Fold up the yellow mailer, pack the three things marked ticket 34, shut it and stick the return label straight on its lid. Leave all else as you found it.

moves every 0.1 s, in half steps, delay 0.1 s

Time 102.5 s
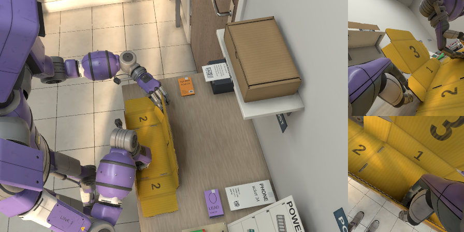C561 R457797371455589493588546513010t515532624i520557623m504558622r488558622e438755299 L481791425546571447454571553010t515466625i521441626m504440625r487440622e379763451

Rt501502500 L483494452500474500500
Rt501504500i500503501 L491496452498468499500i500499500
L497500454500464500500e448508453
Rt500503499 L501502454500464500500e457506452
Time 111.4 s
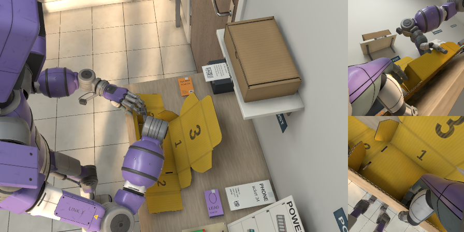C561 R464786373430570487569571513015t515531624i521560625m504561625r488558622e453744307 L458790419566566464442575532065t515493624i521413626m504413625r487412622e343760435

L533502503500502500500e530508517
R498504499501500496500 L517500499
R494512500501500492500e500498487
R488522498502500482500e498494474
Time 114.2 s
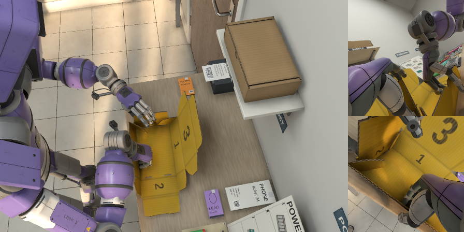C561 R460797372468595495593532517018t515528624i520561623m505562623r488561622e445748295 L467776401550567445455574550096t513512623i521401626m504401625r487401622e362760452

Rt500500501 Lt506485503
Ri500506502 Lt506485503
Rt500501500 Lt506484503
hold
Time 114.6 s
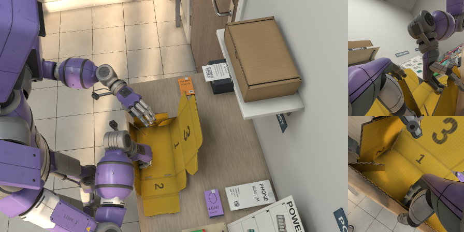C561 R460797372468595495593532517021t515526625i520561623m505563623r488561622e445748295 L467776401550567445455574550093t514510623i521401626m504401625r487401622e362760452

R494514498t500502499 Lt506484503
hold
Rt500501500 Lt506484503
hold
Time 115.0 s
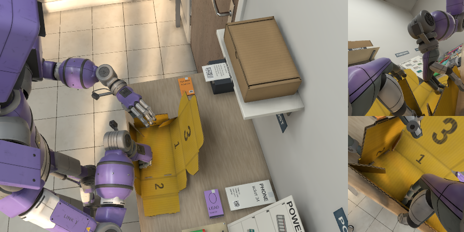C561 R460797372468595495593532517020t515527624i520561623m504563623r488561622e445748295 L467776401550567445455574550091t514507624i521401626m504401625r487401622e362760452

Lt506485502
Lt506486502
hold
hold
L501504509498502499500
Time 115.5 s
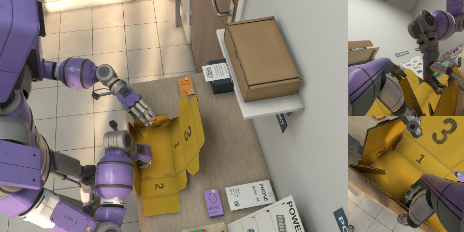C561 R460797372468595495593532517022t515525625i520561623m504563623r488561622e445748295 L467776401550567446455574550089t514505624i521401626m504401625r487401622e362760452

L500510525498504499500t507487502
L500520549t506489502
Rt500501500i500504502 L499530565498496499500t503494501
R492514497497502501500i500501501m500501501 L490540566498482499500t500500501
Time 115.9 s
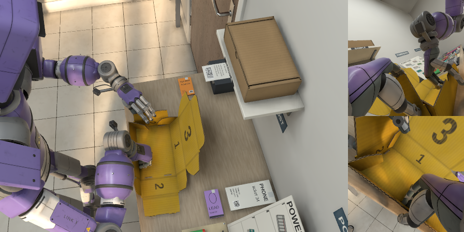C561 R460797372468595495593532517021t515526625i520561623m504563623r488561622e445748295 L467779408549567444456574551078t520494626i521401626m504401625r487401622e362760453

R490514499499504496500t500499500i500501500m500501500 L481540550499472502500t497506499i500502500m500503500r500502500
R486512497499506491500t500498500i500502500m500502500r500502500 L462522525503472510500t495510498i500508500m500508500r500508500
R482508498500508487500t500501500i500501500m500501500r500501500 L452500505507478515500t496510498i500511500m500512500r500511500
R477494499500508487500t501500500i500501501m500501501r500501500 L466486495509482522500i500510500m500512500r500511500
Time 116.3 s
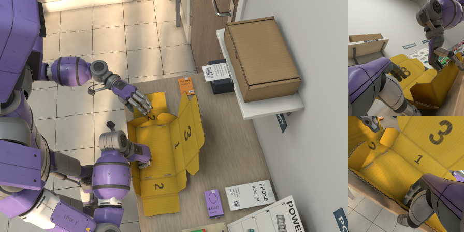C561 R459797372474597497595526514024t515524625i520561623m504563623r488562622e444749295 L461784416555569453446572543079t517501626i521407626m504406625r487406622e353760449

R475474498500506487500t500497500i500505501m500505501r500504500 L489484494509480529500t499504499i500510500m500512500r500511500
R488444498499502489500t500492499i500511501m500509501r500511500e509490505 L504482493509482529500t499497500i500499500m500499500r500504500e509462560
R496424499501500492500i500513501m500509501e522482510 L507480492508482526500t500481501i500506499m500502499r500503500e506502500
R511424485501494492500t500509500i501498502m500495502r500494500e526472492 L509482492510480527500t500497500i500503500m500503500r500503500e505538449
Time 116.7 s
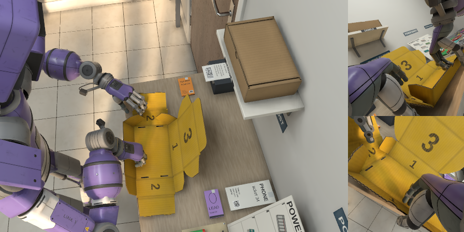C561 R456789372483599498598517511036t515519624i520570624m504570624r488570622e442750295 L459781415546582465429558540073t515503625i521414626m504416625r487417622e348750460

R530454455496480492500t500503500i501491501m500490501r500492500e516458448 L508488496511478529500t500496499m500505500e513550431
R552478429494468494500t500501500i500488500m500489500r500494499 L510486497512476532500t500497499i500503500
R563496414493462496500r500495499 L510484497512476534500t500492499i500502500m500501500
R565506408493460496500t501508499i500497499m500499499 L510484495512476534500t500495500i500502500m500501500
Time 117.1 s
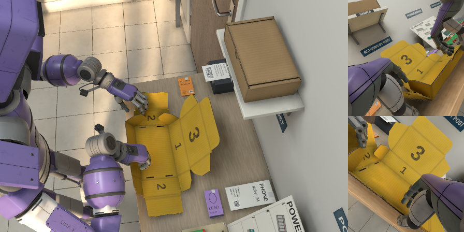C561 R463781362489599494596512526026t515521624i521563626m504561625r488564622e446741286 L460778415533592477413539531059t515494625i521420626m504420625r487420622e351759448

R565510408494458494500t502525494i500490496m500496498 L510484495512478532500t501482499i500511499m500506499
R563510414496460494500t504538486i499482492m500492496 L506488489512476532500t500498500i501500500m500501500
R564508412496460492500t499497501i500500501m500499501 L502494475512474532500t500497500i500500499
R562510424501462490500t499494502i500502501m500502501r500497500 L493504453511474531500t499504500i500494500
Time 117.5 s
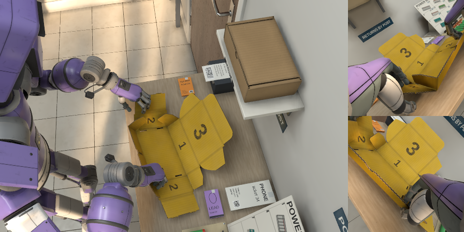C561 R477782344495599487585511552000t516541620i520556623m504556623r488560621e440727266 L461776414514598489403516517045t516484624i521425625m504423625r487420622e365766440

R557510444511464487500t501509497i500493497m500498499 L482514424510472527500m500498500e553522431
R548510470520470484500t504531486i499483493m500491496r500501500 L474522402511470525500m500499500e544514445
R541510491527474482500t504530486r500499500 L471528393510470520500e546508463
R535510502531478483500t503523489i500485494r500496500 L475542413509476511500e527502484
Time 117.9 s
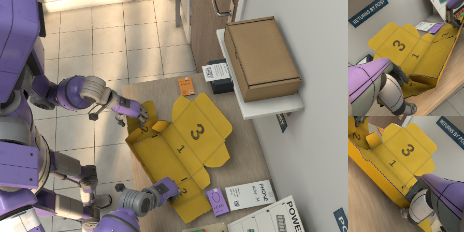C561 R488784334507600496571498570000t516541621i520555623m504554623r488559621e433718257 L457778398497600497400497498050t515486624i521421625m504421625r487420622e376770428

R533514507533480484500t502519492i501487495m500494498r500494500 L480570447504486499500e480500504
R532506507530484485500t502513495i500490496m500496499 L488574479503496492500t500497500i500501500e454496518
R523504506522488486500t500507498i499494498m500498500r500498499 L493556496500500494500t500493500i500503500m500502500r500501500e460496518
R521502505516492491500t500503499i499498499r500497499 L498534499t500490499i500505500m500503500r500502500
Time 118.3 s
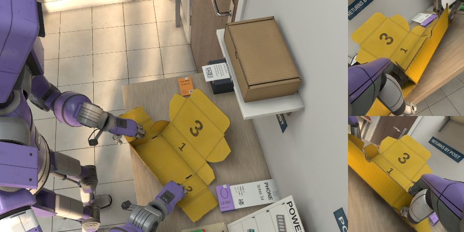C561 R494786336516597519560475576000t516540622i521553623m504554624r487556622e431716255 L453790388498600500401498488049t515485624i521420625m504420625r487420622e376770428

R521504505513494494500t498502500i500501501m501500500 L501528503501500498500t500501500i500501500m500501500
R525502507511496493500t497501500i500504502m500502501r500498499e536470512 L501526503
R520504509511494493500t498502500e549454517 L499526502t500504500i500501500m500502500r500502500
R521504505516490491500t501501500i500503501e557450526 L501522503i500502500
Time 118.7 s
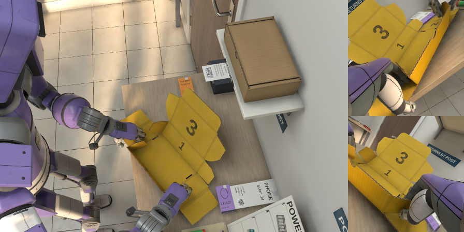C561 R498787337520594527555466576006t515534624i521554624m504556625r487553621e435713256 L453795388500600500401500488046t515483624i521422625m504422625r487421622e372770429

R526508505524484487500t501503499i501500500m500498500e554472533 L506524502499500504500i500501500m500500501
R532508505530480485500t500500501i500504501m500503501r500506500 L508518503498500512500r500503500
R532516507532478486500 L508516503497500522500t500490499i500503500m500501500r500505500
R535514508531480483500t500499501 L510514501497500528500t501480496i500508499m500503499e549506493
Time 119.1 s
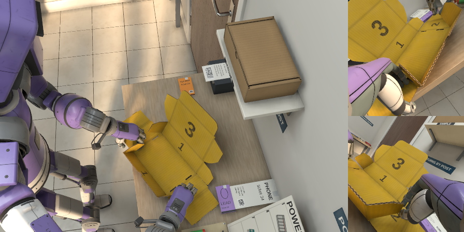C561 R504788339524586546542448574007t515535624i521557625m504557625r487557621e445707263 L455797388497600499401497488041t515482624i521427624m504426624r487424622e373770429

R535512508529482484500i500501500m500501500 L510516501498502531500t503467490i500516497m500507498r500504500e560502504
R528508505524486487500 L506514502498502531500t503473491i500515497m500508499r500504500e558498505
R520502505518490491500 L500514500498502531500t503477490i500517496m500509499r500505500e554496504
R510500501510496495500 L500512500497500528500t500493498i500508498r500504501e552492507
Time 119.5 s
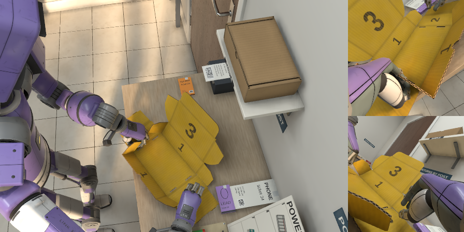C561 R510790340525573563528432568010t515535625i521559625m504559626r487560621e452715272 L457797389479598497403479489000t518451616i521441622m504435622r487431621e384770429

R504500501 L502512501497500528500t500498501i500507499m500504501r500504501e555490512
L504510501497500528500t499504504i499503501m500500502e549490506
L504512501497500528500t500501502i499504500m500500502r500504501e546490503
L504512501495500526500t500504502i500500501m500498502e539488505
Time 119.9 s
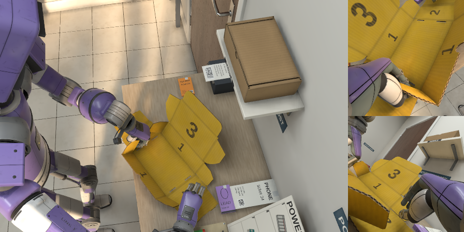C561 R511790341526571566526429566010t515535625i521559625m504559626r487560621e453717274 L458797389463593496408463489000t516453619i521444623m504442622r488437621e395768431

L502512501497502520500t500499501i500503500m500500502r500499501e529490508
L497512501497502514500t500501501i500501500m500498502e517494506
L496512501t500504502i500499501m500496503
L494512500498500506500t499506502i500497501
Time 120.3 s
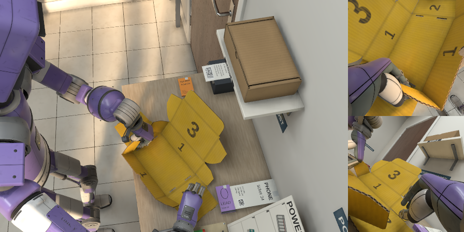C561 R511790341526571566526429566010t515535625i521559625m504559626r487560621e453717274 L459797389454589495412454490000t516455620i521445623m504445622r488440621e402766432

Lt499507502i500496501m500494503
Lt500507502i500495502
R502500501498500499500 Li500495502
R499502502495502502500 Lt500504501i500494502
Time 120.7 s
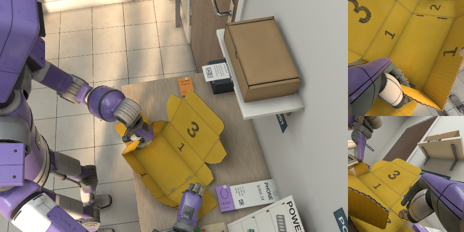C561 R511790341526571566526429566010t515535625i521559625m504559626r487560621e453717274 L459797389454588495412453490003t515463623i521445623m504445622r488440621e403766432

R496504505490508505500
R496508507482512509500 Lt500502501m500493503
R493510508477516511500
R492510510475518512500
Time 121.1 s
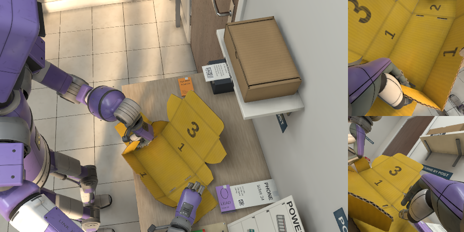C561 R510791341526578557533437570010t515535625i521559625m504559626r487560621e452715272 L459797389454588495412453490007t515467624i521444623m504444622r488439621e403766432

R492514510479516512500 L493510502t500501500
R496516507485510507500 L495508502
R497522501 L497508503
R499522502497502501500
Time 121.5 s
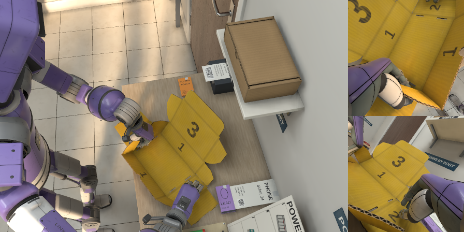C561 R508795342526586544544449574010t515535625i521559625m504559626r487560621e450713269 L459797389453588495412453490009t515468624i521444624m504444623r488438621e402766432

R497518501499502502500 L498510506
R493510502499504502500t500498500 L499510510499504502500
R486508504500510500500t500495501 L498510518499510502500
R477508505500514500500t501494501 L500508530501514503500
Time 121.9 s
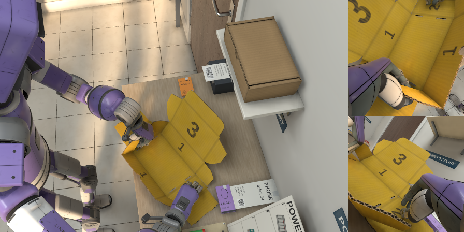C561 R508797342526587543546450573005t514539623i521559625m504559626r487560621e450714269 L459797389453588495412453492009t515468624i521444624m505444623r488439621e402766432

R466506505500520500500t501493502 L501508540501518503500
R459504507500524500500t502491502e441540469 L503508547501522503500t500501501i501494502m499493503
R453504507500526500500t502490503e441538474 L504508550499526502500t500501500i501492502m499492503
R452504511500526500500e457526483 L507508549499528502500t500501500i501491502m499491503r500498500
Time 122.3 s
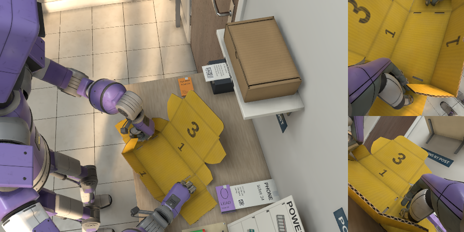C561 R501797343533586539556449566006t514538623i521559625m504559626r487560621e440721263 L459797397453588502412453504010t515468624i521443624m505443623r488438621e402764438

R449506512499528502500t502490502 L508510551501528503500i500490503m499490504
R449508514497528501500t502490502 L508510549501528503500i500490503m499490504
R451510515497528501500t502490502 L508510549501526503500i500490503m499490504
R455510514499524502500t501490502 L509510543501524503500i500489503m499489504
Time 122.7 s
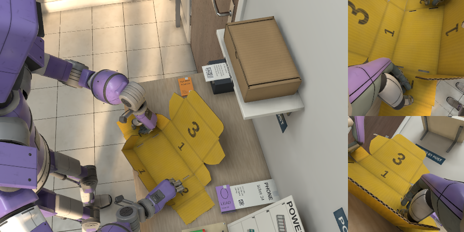C561 R492796346540586532567449554008t515537624i521559625m504559626r487560621e434724261 L461797406454588511414453521012t515469624i521442624m504441624r488437621e403761445

R464510511499518502500t501489503 L505510534501518503500i500488503m499489504
R475508506499512502500 L504512525501512503500i500488503m499488504
R484508503499508502500t501487503 L502512518501506503500i500487503r500501500
L499512515501504503500i500487503m498488504
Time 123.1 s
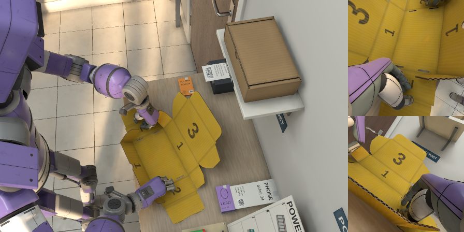C561 R486796347543586527573449546007t515537624i521559625m504559626r487560621e434726261 L463796411456588517417453531013t515469624i521441625m504440624r488437621e404759450

Rt501486503 Li500486503m498488504
Lm498488504
Rt501485503 L499514508i500486503m499487504
Rt501484502 L497510508i500485503
Rt501483502 L490500505
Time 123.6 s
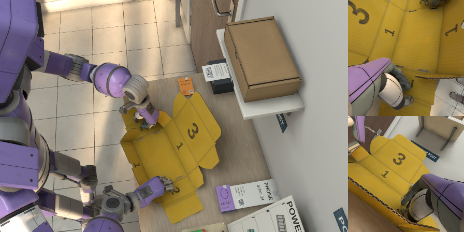C561 R485796347543586527573449545007t515537624i521559625m504559626r487560621e433727262 L462796411456588517418453532014t515469624i521440625m504439625r488437621e404759451

R497510501 L482482502t500504500i500480502m499483503r500495500
Rt501483503 L473452497t500510500i500476500m499478501r500490500e503490516
R498504499 L470424494498502499500t500515500i500474497m500477498r500488500e514472539
R500492500t502483503 L473410499492506493500t500513500i500492498m501494498r500488500e516456558
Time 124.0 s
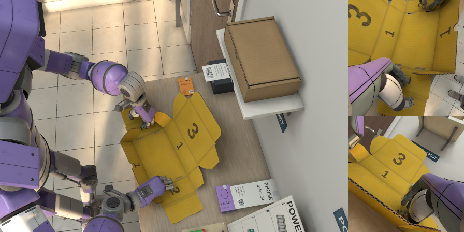C561 R485796348543586527573450545009t514536623i521559625m504559626r487560621e434727262 L458790411455588517418452532042t515475624i521418627m503418627r488431621e403758452

R506478502499496502500t502478502i500505500m500506500r500505500 L479424506485512489500i500505499m501505498r500492500e497456564
R514468503501488503500t501475500i500511500m500511500r500511500 L486450510479516482500i500511500m501509499e470468557
R520466503503478503500t500478498i500516500m500515500r500514500 L491476514476518477500r500498500
R523478501505468504500t499495499i500515500m500515500r500512501 L492490518477516473500
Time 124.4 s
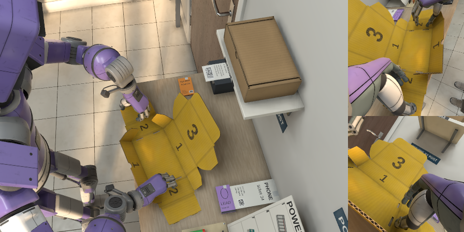C561 R487791348540587529572450549040t517511625i521566625m504567626r487567621e434724260 L455777412466593511417465543051t515485624i521419625m504419625r488421621e403750464

R521490501507464504500t498505499i500510500r500510500 L494492523479512474500
R517498499504472506500 L496496524486508478500
R511500499502480505500t500505500 L497498520491504484500
R509496503503482503500 L498498518493502485500
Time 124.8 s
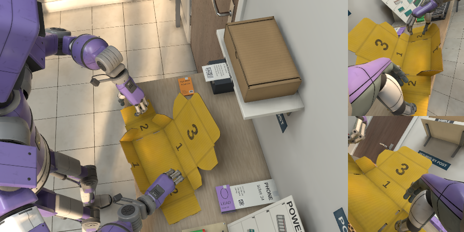C561 R490789349530587540561451562052t515512624i521579625m504579626r487579621e434720258 L455775416483599501417485553050t515485624i521420625m504420625r488420621e388747472

R506498506506482502500t500501500 L496498518494502485500
R509502505501484503500t500501500e455564508 L496498518494502487500
R510506501499488504500e442582516 L497498516495502490500
R509502492499490502500e440580522 L499498516495500490500
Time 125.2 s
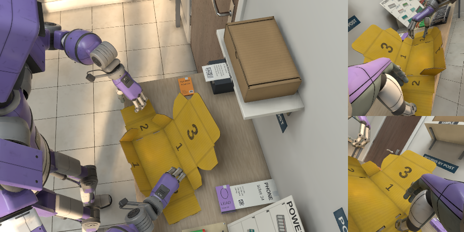C561 R492789350523587544554451568051t515514624i521579625m504579626r487579621e429727259 L455775419493600497416496555050t515485624i521420625m504420625r488420621e380743476

R508500490502490501500e457556519 L499500515496500488500
R509496492502490501500e482532515 L497498514496500488500
R508496501504488501500e499520515 L497500514495502490500
R508498503504488501500 L497500514495502490500
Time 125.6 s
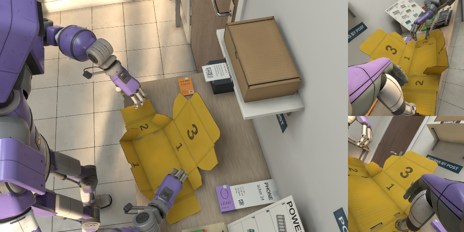C561 R493789349518587546550451572050t515514624i521579625m504579626r487579621e420739262 L454774422501600494416505555050t515485624i521420625m504420625r488420621e373740478

R507496504501484504500 L497498522494500485500
R506494508499476510500 L496496530491502478500
R494492511491486514500 L496496530491502476500
R476490515485504514500 L498498525494502481500
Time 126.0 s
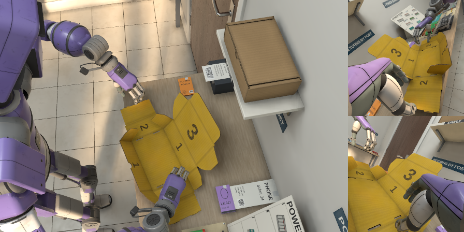C561 R494788350507587548542453578050t515514624i521579625m504579626r487579621e423741265 L454773427513598488419518555050t515485624i521420625m504420625r488420621e365735481

R461490514481520513500 L497500514495500490500
R457490515481524513500 L498500506
R459488515483524511500
R458490517482526511500e476522502
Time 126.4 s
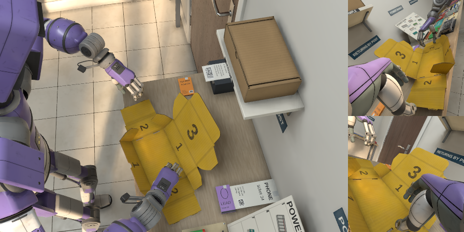C561 R486786353505594535555468577050t515514624i521579625m504579626r487579621e427732261 L454773429520597486420525555050t515485624i521420625m504420625r488420621e359731481

R456490517478530514500e471544516
R456490517476532513500
R457488515476532513500
R456490517476534513500
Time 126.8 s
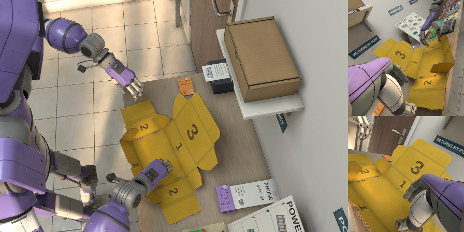C561 R477784355502598520572485567050t515514624i521579625m504579626r487579621e422738263 L454773429520597486420525555050t515485624i521420625m504420625r488420621e359731482

R456490517475534512500
R456492517476530513500
R459492515476528513500
R466494512482522511500
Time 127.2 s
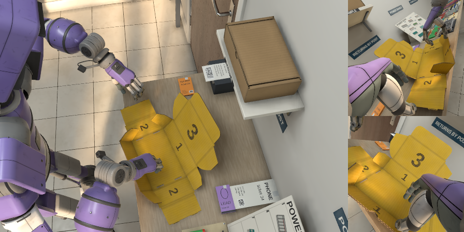C561 R468782358497600504586501550050t515514624i521579625m504579626r487579621e423748273 L454773429520597486420524555050t515485624i521420625m504420625r488420621e359731482

R476496509487514508500
R488498504492506504500
hold
hold
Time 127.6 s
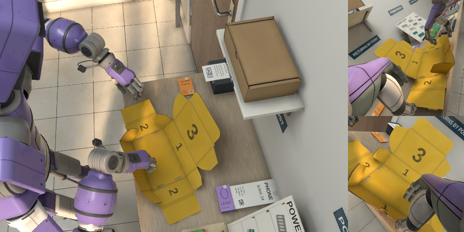C561 R464781359492600497591508541050t515514624i521579625m504579626r487579621e425753281 L454773429520597486420524555050t515485624i521420625m504420625r488420621e359731482

hold
R500500500
R500504500
R498516499501502498500
R494534498502502494500
R490558499505502491500
